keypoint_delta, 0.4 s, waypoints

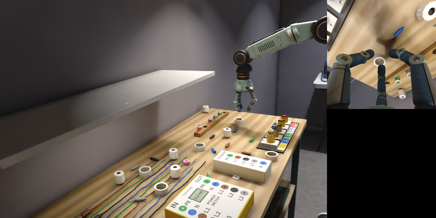R 363 406 1187, 0 100 0, -91 0 42, 35, tips 0 -26 146, 22 13 146, -22 13 147. Base. Camera 514, -3 30 95, 100 9 0

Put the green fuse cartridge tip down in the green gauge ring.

R433520632481504518476490524t500500500i500500500m500499500 B500500500
